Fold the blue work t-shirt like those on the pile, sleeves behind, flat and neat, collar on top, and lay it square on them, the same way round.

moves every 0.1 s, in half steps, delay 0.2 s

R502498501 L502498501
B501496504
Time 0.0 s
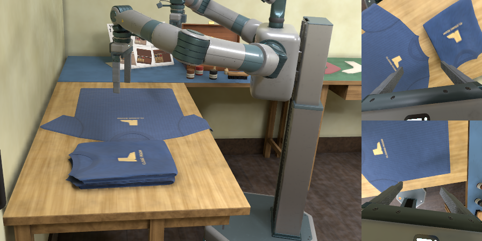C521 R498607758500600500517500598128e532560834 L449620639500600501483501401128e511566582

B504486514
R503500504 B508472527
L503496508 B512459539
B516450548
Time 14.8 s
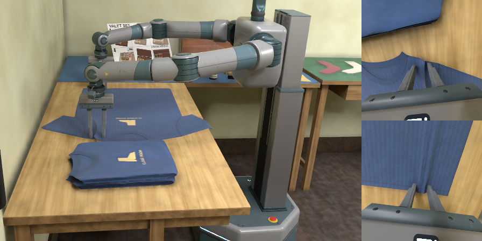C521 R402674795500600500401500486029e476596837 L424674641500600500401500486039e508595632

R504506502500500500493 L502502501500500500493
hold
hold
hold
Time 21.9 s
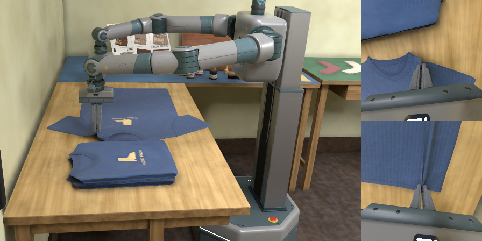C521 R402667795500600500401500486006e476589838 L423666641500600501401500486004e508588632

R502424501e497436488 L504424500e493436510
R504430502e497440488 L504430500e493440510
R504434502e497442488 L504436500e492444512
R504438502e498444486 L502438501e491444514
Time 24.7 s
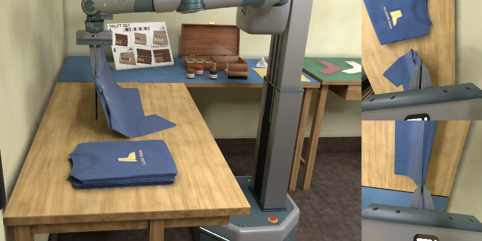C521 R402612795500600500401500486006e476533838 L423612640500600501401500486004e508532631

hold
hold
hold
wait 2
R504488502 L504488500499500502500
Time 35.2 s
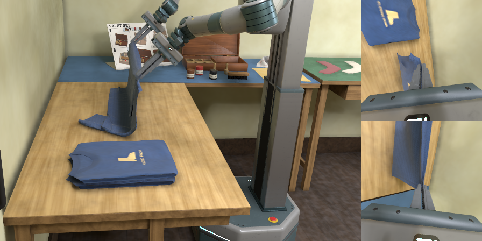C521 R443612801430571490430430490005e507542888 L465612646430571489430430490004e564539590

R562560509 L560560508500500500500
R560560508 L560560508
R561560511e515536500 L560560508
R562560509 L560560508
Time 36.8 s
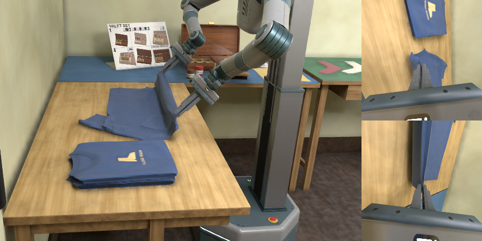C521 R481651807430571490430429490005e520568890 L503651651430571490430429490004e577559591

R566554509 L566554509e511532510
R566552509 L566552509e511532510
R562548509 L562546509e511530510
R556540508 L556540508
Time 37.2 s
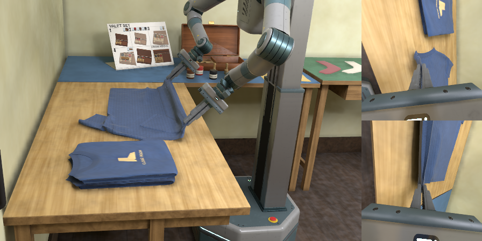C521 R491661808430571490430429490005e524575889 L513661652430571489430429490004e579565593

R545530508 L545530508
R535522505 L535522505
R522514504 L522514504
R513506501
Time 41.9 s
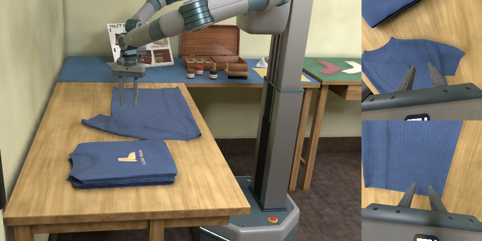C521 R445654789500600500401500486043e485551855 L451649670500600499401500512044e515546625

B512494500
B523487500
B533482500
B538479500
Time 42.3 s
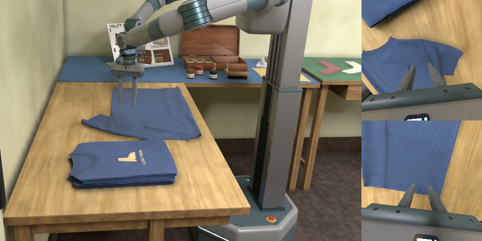C521 R442653789499600500401500486043e483551856 L449649671499600500401499512044e513546626

B538479500
B532482500
B522488500
B510494500
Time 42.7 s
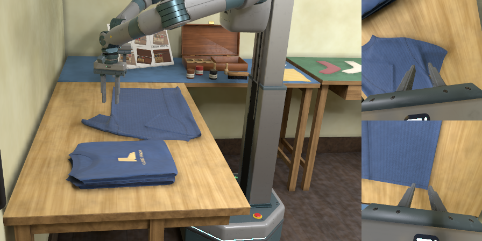C521 R423655797501600500401501486043e466551862 L430650678500600499401500512044e496547632

hold
hold
hold
hold
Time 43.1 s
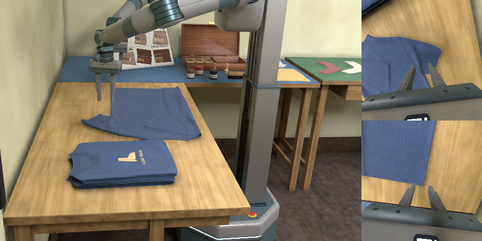C521 R420654798500600500401500486043e460551865 L427649679500600499401500512044e490546634

hold
hold
hold
hold
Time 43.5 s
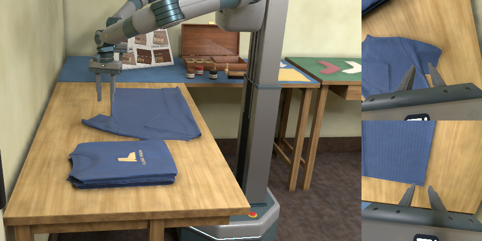C521 R420654798500600500401500486043e460551864 L426650679500600499401500512044e490547635

hold
hold
hold
hold
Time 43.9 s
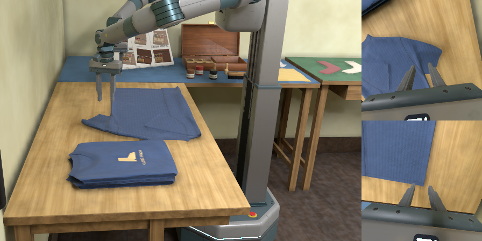C521 R420654798500600500401500486043e460551865 L427649679500600499401500512044e490546634

hold
L494498499500498500500
L486498498500496500500
R504500502 L471502495500492500500
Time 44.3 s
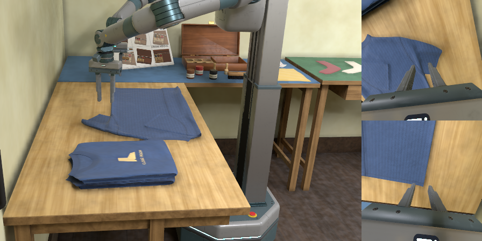C521 R420654798500600500401500486043e460551865 L426649679500600499401500512044e490546634

R504504502 L459506494500488500500
R504510502 L447514491500484500500
R504514502 L438520491500482500503
R504522502 L436528490500478500500
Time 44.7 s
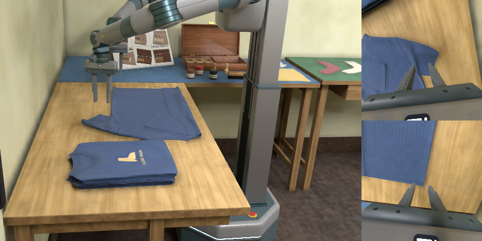C521 R420655798500600500401500486043e460551865 L421650678500600500400500507044e488548637

R505528503 L438538491499476502500
R504534502 L446548493499478502500
R504540502 L454556494499480502500
R502548501 L467564496499484502500
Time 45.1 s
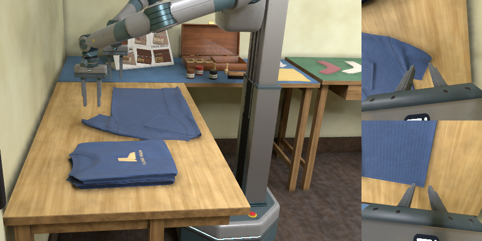C521 R420659798500600500401500486043e460553864 L411655677501600500400501495047e484553646

R504554502 L478568496
R502554501 L490566498499494502500
R503550499 L498560499
R503542499 L503548499
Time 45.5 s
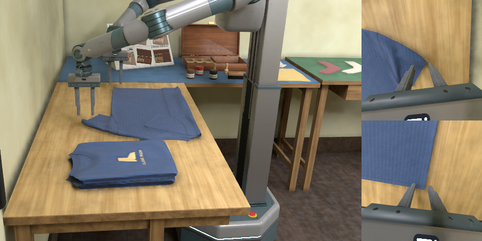C521 R420667799500600500401500486043e461558862 L405666676501600500401501487047e480561657

R503532499 L503536499
R503520499 L503520499
hold
L504502500
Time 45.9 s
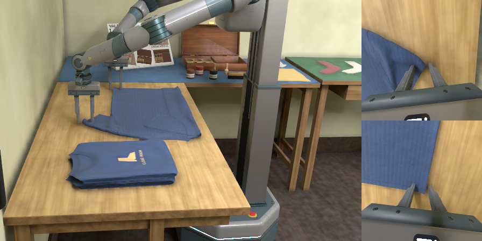C521 R420674799500600500401500486043e461562860 L404674676500600500401500486047e480567663

hold
hold
R504502500500500500496 L506502501502500501495
R506502501500500500491 L508502502502500501490e496498505
L509502500e497498501
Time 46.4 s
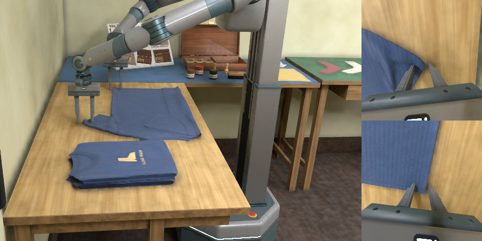C521 R420674799500600500401500486043e461563860 L404674676500600499401500486047e480568664

R506504501499500502496 L509502500500500500496
R509502500 L511502501
R511502501500500500495e497498496 L511502501499500502495
L513502501
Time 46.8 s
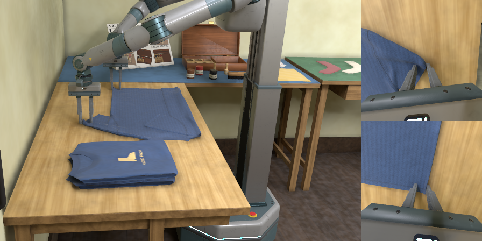C521 R421674799500600500401500486030e461563860 L405674676500600500401500486033e480567663

R511504501500500500496 L511502501500500500495
R511502501 L513502501
R510504502500500500495 L511504501500500500495
R510504502 L513502501
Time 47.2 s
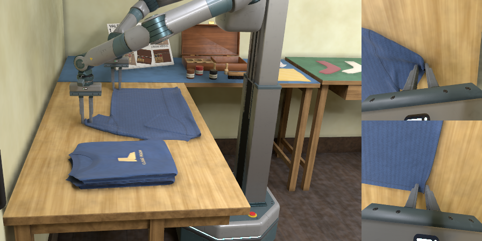C521 R422674799500600500401500486021e461562860 L406674676500600500401500486023e480566661

R510504502500500500495 L511502501500500500495
R512502503 L513502501
R510504502500500500497 L511502501500500500497
R510504502 L513502500
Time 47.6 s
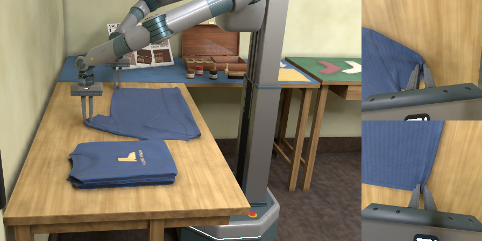C521 R423674799500600500401500486012e461562861 L407674676500600500401500486013e481566660

R510504502 L511502501500500500497
L509502500
L507502499500500500504
hold
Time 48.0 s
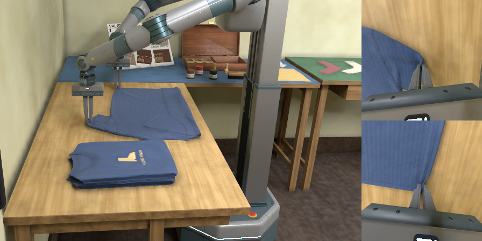C521 R424674799500600500401500486008e462562861 L408674677500600500401500486005e481566658

R506502501500500500495 L506502501500500500495
hold
R505504503 L506502501
hold
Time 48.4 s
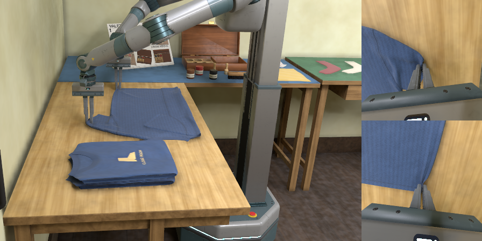C521 R424674799500600500401500486003e462562862 L408674676500600500401500486008e482566658

hold
hold
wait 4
R505500503 L507492499
R505496503 L507482499
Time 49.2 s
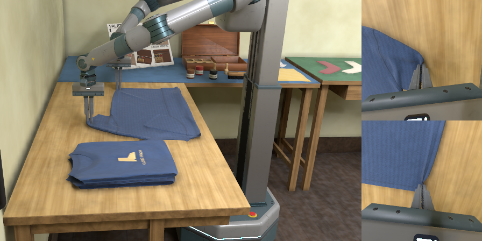C521 R424674799500600499401500486003e462562862 L409674677500600500401500486004e482566658

R505490503 L509464500
R506484501 L512446499
R506478501 L518430499
R509472500 L524422500
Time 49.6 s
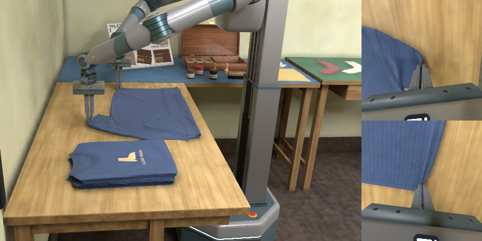C521 R425673799500600500401500486003e462562862 L409671676500600500401500486004e482564656

R511472501 L530416501e509446453
R511472501 L537418502e514442451
R513474501501500503500 L542420504499500502500
R514474502500500504500 L550424506500500504500
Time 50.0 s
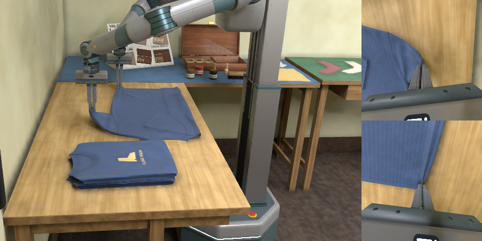C521 R426669799500600500401500486003e462560864 L413659677499600500401499486004e484556647

R518476504499500506500 L557430506499500506500
R519478502498500508500 L563436507499500506500
R521482503498500508500 L569442508499500506500
R521484503498500508500 L573448510499500506500
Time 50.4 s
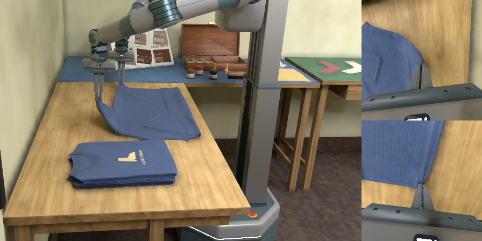C521 R428666799497600499401497486003e463558867 L420647678496600499401496486004e488547637

R522484504498500508500 L575454510500500509500e538468452
R522486504499500511500 L577460509499500511500
R524486505499500513500 L579464510499500513500
R525488503498500514500 L583468512499500513500
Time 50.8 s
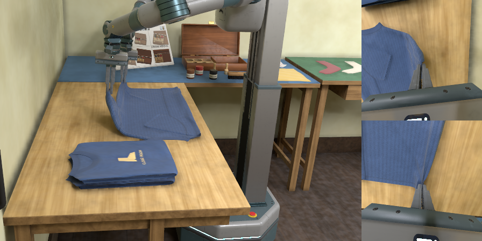C521 R431663800493600499401493486003e464557870 L431639679492600499401492486004e495541628

R525490503498500514500e511498518 L583474512499500513500
R525492503498500514500 L584478510499500513500
R525494503500500515500 L585486511498500514500
R525496503499500517500 L585492511499500517500
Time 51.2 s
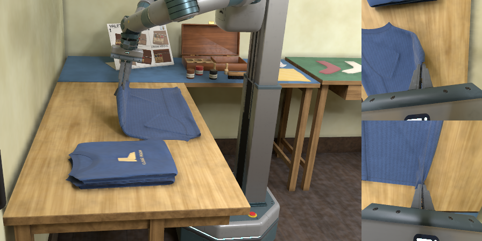C521 R434661801485599498402485486003e467556874 L444634681484599498402484486004e502538620

R524498505498500519500 L584498513498500519500
R524498505497500521500 L583502512497500521500
R525500503496500522500 L583508512497500521500
R523500502495500524500 L580512513498500523500e534534483
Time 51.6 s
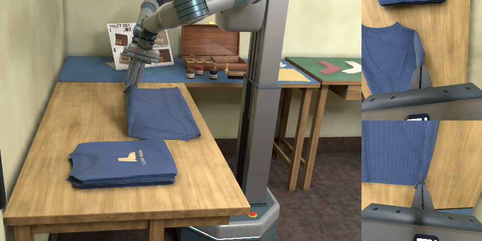C521 R438661801476597497404476486003e469557877 L458633683475597496404475486004e510539614

R523500502495500524500 L581516511498500523500e535542486
R523500502497500525500 L581518511498500523500
R523502502497500525500 L578522512498500523500
R523504502497500525500 L576528511497500525500
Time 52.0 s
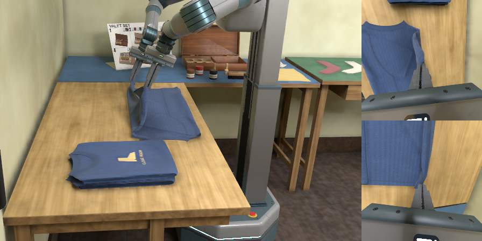C521 R442661802464593495408463487003e473561881 L471636684463593495408463487004e516545611

R521506503497500525500 L572536511497500525500
R521508503495500524500 L567544512497500525500
R521508503495500524500 L563548512497500525500
R519510502495500524500e524536505 L559550510497500525500e534582516
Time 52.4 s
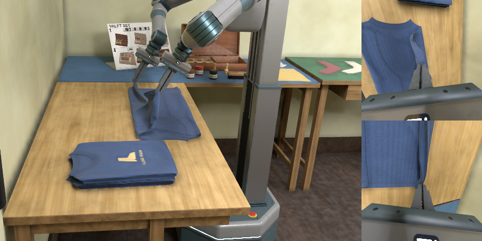C521 R445662802451587494414451488003e477567883 L483641686451587493414451488004e522556610

R516512503497500525500 L556556508498500523500e533578520
R514514502496500522500 L549562508498500523500e532576521
R513516501497500521500 L543570507497500521500e531572523
R511516501499500517500 L537572506498500519500e528566524
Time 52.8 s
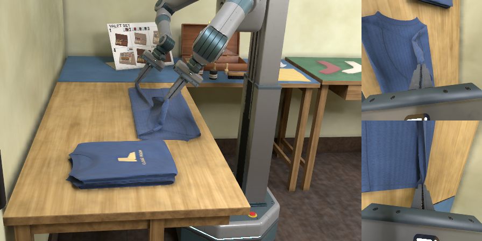C521 R448664802440580492421440489003e482573884 L492650687440580492421440489004e528569612

R508516502498500514500 L529568505498500514500e527558523
R506514501499500513500 L522562504499500513500e532552517
R504510500498500510500 L516550503e533542513
R504508500498500508500 L510538502499500506500e532532508
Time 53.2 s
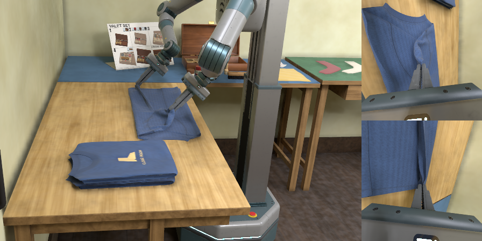C521 R449667803433574491427432490003e485578884 L497661688433573490427432490004e533580616

L506524501
hold
hold
hold
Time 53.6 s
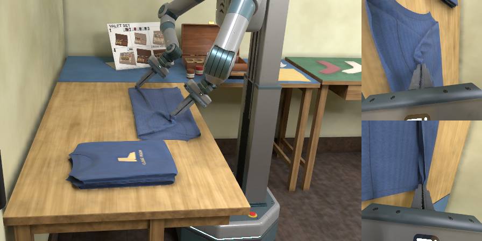C521 R449668802430571490430429490003e487581883 L499668688430571490430430490004e538586618

hold
L500498500499500502500
hold
L502498501
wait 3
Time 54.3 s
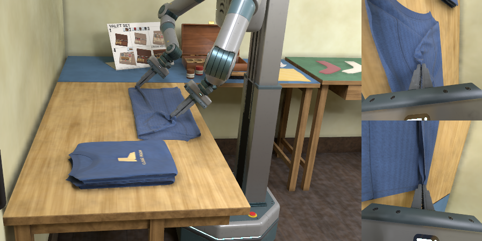C521 R449668802430571490430429490003e487581883 L499668689430571490430429490004e538587618

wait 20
R502498501 L496492498501500498500
L490486498
L481476498501500494500
L473470496502500492500
L465462495501500489500
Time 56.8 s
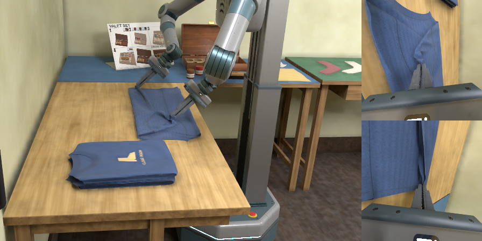C521 R449668802430571490430429490003e487581883 L498667688430571490430430490004e538586618

L457456493501500487500
R502496501 L452452495502500486500
L450452494502500486500e461442484
L450452494502500486500e460440486
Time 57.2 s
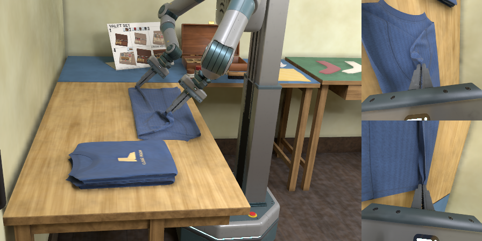C521 R449668802430571490430429490003e487581883 L493662688434575491426434490004e535581615

R502498501 L452456495501500487500e463446489
R504498502 L469472496500500496500e477466492
R506500501 L489492499500500504500e496496500
L514514502499500513500
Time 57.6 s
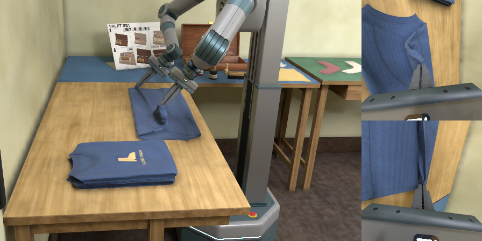C521 R449668803430571490430429490003e487581884 L484655686441580491421440489004e529571613

R506500501 L533532504497500516500
R506500501 L543542507499500517500
R506500501 L546550506499500517500
R506500501 L540550505498500514500
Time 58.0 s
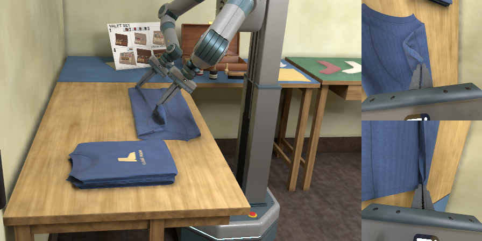C521 R450668803430571490430429490003e487581884 L484655686438578491423437489004e530573614

R506500501 L533546504499500513500
L524536505
L518528504
L512516503
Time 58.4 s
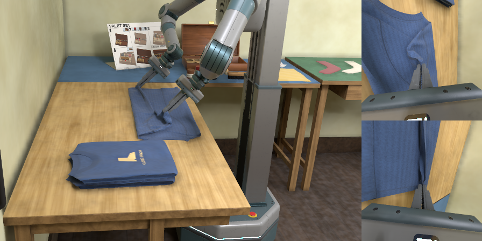C521 R451669803430571490430429490003e488582884 L490663687432572490428431490004e535582616

R502498501 L508508502499500502500
hold
hold
hold
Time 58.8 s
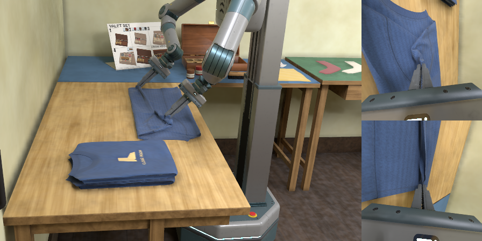C521 R451669803430571490430429490003e488582884 L493667688430571490430430490004e537585617

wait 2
L500500500
hold
L501500498
Le491494500
hold
L500498500
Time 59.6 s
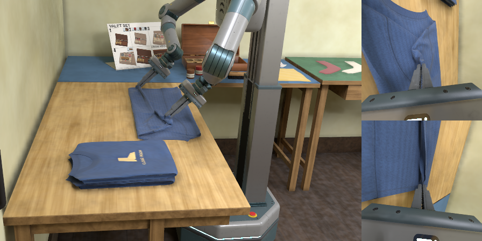C521 R451669803430571490430429490003e488582884 L493668688430571490430429490004e537585618

hold
L502498501
R504498502 L506498501
R504498500 L510496502
R506498501 L514494502499500502500
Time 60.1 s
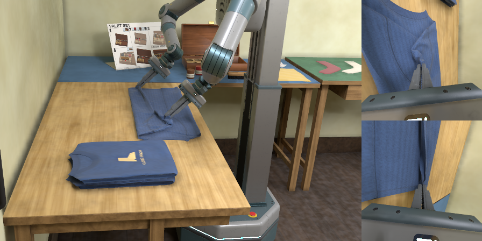C521 R451669803430571490430429490003e488582884 L492667687430571490430429490004e536585618

R508498502 L521494503
R510498502 L525494503500500504500
R512498503 L530494503
R513500501 L533498504
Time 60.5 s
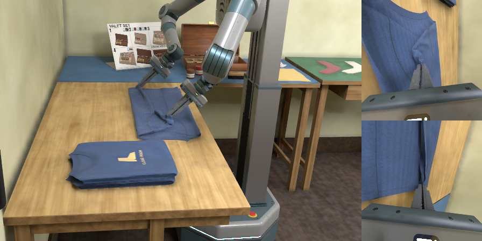C521 R452669803430571490430429490003e488582884 L494667688430571490430429490004e537585618

R513500501 L533500504498500504500
R513500501 L531502505
R511500501 L527502504
R511500501 L521502503501500503500
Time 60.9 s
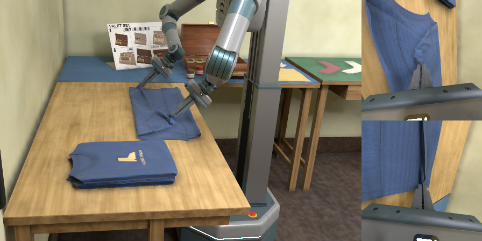C521 R453669803430571490430429490003e489582884 L499667688429569490431428490004e540587618

L516502503
L513502501
hold
R502498501
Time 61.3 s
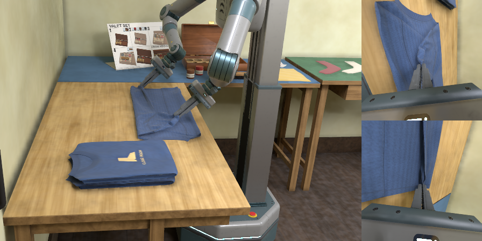C521 R455669803430571490430429490003e489583884 L503667689428568490432427490004e542589619

hold
hold
R502498501500500500521 L500500500500500500520
hold
L500498500
